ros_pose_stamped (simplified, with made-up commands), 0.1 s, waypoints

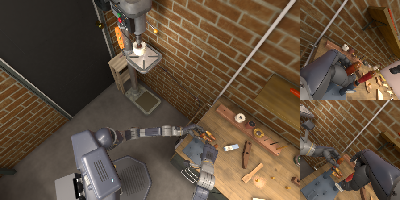R 598 -41 267, 24 25 -94, 66 67 34, 47, tips 15 4 124, 15 89 125, 6 43 74, -10 40 66, -22 39 60. L 657 39 179, 54 -83 -14, -84 -55 0, 23, tips 15 -28 124, 18 -65 125, 4 -66 126, -12 -67 122, -27 -62 110. Base. Camera 252 -101 1295, 14 41 -90, 93 -36 -1
right_pose: {position: {x: 0.5979, y: -0.0414, z: 0.2673}, orientation: {x: 0.374, y: 0.911, z: 0.162, w: 0.064}}
right_gripper: {position: 0.0470}
right_thumb: {thumb_x: 0.0147, thumb_y: 0.0041, thumb_z: 0.1244}
right_index: {index_x: 0.0152, index_y: 0.0889, index_z: 0.1253}
right_middle: {middle_x: 0.0064, middle_y: 0.0431, middle_z: 0.0742}
right_ring: {ring_x: -0.0102, ring_y: 0.0399, ring_z: 0.0660}
right_little: {little_x: -0.0216, little_y: 0.0386, little_z: 0.0598}
left_pose: {position: {x: 0.6571, y: 0.0387, z: 0.1788}, orientation: {x: 0.665, y: -0.359, z: 0.576, w: 0.311}}
left_gripper: {position: 0.0230}
left_thumb: {thumb_x: 0.0151, thumb_y: -0.0275, thumb_z: 0.1237}
left_index: {index_x: 0.0178, index_y: -0.0647, index_z: 0.1252}
left_middle: {middle_x: 0.0041, middle_y: -0.0664, middle_z: 0.1258}
left_ring: {ring_x: -0.0124, ring_y: -0.0672, ring_z: 0.1216}
left_little: {little_x: -0.0274, little_y: -0.0621, little_z: 0.1096}
base: {forward: 0.0000, left: 0.0000, turn_left: 0.000}

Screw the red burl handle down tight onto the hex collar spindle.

right_pose: {position: {x: 0.5982, y: -0.0417, z: 0.2667}, orientation: {x: 0.374, y: 0.911, z: 0.162, w: 0.064}}
right_gripper: {position: 0.0466}
right_thumb: {thumb_x: 0.0145, thumb_y: 0.0036, thumb_z: 0.1243}
right_index: {index_x: 0.0152, index_y: 0.0892, index_z: 0.1254}
right_middle: {middle_x: 0.0065, middle_y: 0.0431, middle_z: 0.0743}
right_little: {little_x: -0.0213, little_y: 0.0387, little_z: 0.0598}
left_pose: {position: {x: 0.6578, y: 0.0393, z: 0.1790}, orientation: {x: 0.666, y: -0.356, z: 0.577, w: 0.310}}
left_gripper: {position: 0.0404}
left_thumb: {thumb_x: 0.0151, thumb_y: -0.0187, thumb_z: 0.1242}
left_index: {index_x: 0.0204, index_y: -0.0744, index_z: 0.1257}
left_middle: {middle_x: 0.0041, middle_y: -0.0750, middle_z: 0.1259}
left_ring: {ring_x: -0.0124, ring_y: -0.0755, ring_z: 0.1216}
left_little: {little_x: -0.0275, little_y: -0.0762, little_z: 0.1091}
base: {forward: 0.0003, left: -0.0003, turn_left: 0.000}
